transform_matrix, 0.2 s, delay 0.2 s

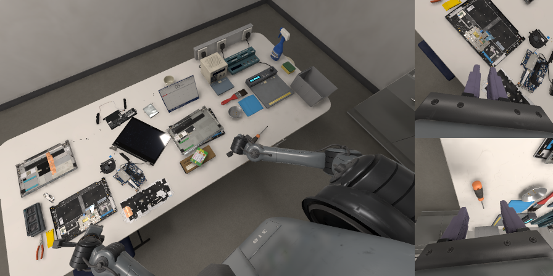R 305 -406 153, 7 -54 -84, 99 13 -1, 63. L 423 429 221, 46 29 -84, 53 -85 0, 18. Base. Camera 203 -35 1013, 28 -23 -93, -63 -78 0
right matrix: -0.114 0.991 0.066 0.305 0.832 0.131 -0.539 -0.406 -0.543 -0.006 -0.840 0.153; gripper: 0.063
left matrix: 0.712 0.531 0.459 0.423 0.444 -0.847 0.291 0.429 0.544 -0.003 -0.839 0.221; gripper: 0.018
base: 0.000 0.000 0.000

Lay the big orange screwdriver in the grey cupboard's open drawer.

right matrix: -0.102 0.993 0.057 0.299 0.833 0.117 -0.540 -0.455 -0.543 -0.008 -0.840 0.097; gripper: 0.059
left matrix: 0.712 0.531 0.459 0.422 0.444 -0.847 0.291 0.429 0.544 -0.003 -0.839 0.221
